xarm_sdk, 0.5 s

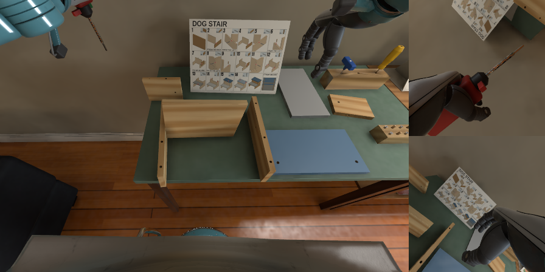R 494 -239 1142, -1 -1 -100, 100 0 -1, 58, tips 15 10 124, 21 83 125, 4 83 125. L 631 326 1247, 71 70 -8, -70 71 -2, 0, tips 20 -24 125, 20 -40 107, 6 -31 87. Base. Camera 134 2 1366, 56 1 -83, 2 -100 0
right.set_servo_cartesian([494.5, -238.8, 1142.5, -179.5, 0.3, 90.0])
right.set_gripper_position(512)
right.move_thumb(14.8, 10.2, 124.2)
right.move_index(20.9, 82.8, 125.5)
right.move_middle(4.5, 83.3, 125.1)
left.set_servo_cartesian([630.6, 326.1, 1247.3, -163.2, 85.1, -118.5])
left.set_gripper_position(0)
left.move_thumb(20.1, -24.2, 125.4)
left.move_index(20.0, -39.7, 107.2)
left.move_middle(5.8, -30.8, 86.6)
base.move(0.0, 0.0, 0.0)

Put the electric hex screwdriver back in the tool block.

right.set_servo_cartesian([494.4, -239.6, 1142.3, -179.4, 0.3, 90.0])
right.set_gripper_position(516)
right.move_thumb(14.7, 10.5, 124.1)
right.move_index(20.9, 83.0, 125.5)
right.move_middle(4.6, 83.5, 125.1)
left.set_servo_cartesian([630.5, 325.1, 1248.2, -164.3, 84.9, -119.7])
left.set_gripper_position(1)
left.move_thumb(22.0, -43.9, 122.6)
left.move_index(19.8, -33.2, 102.7)
left.move_middle(6.2, -24.4, 72.0)
base.move(34.1, -107.0, -3.4)
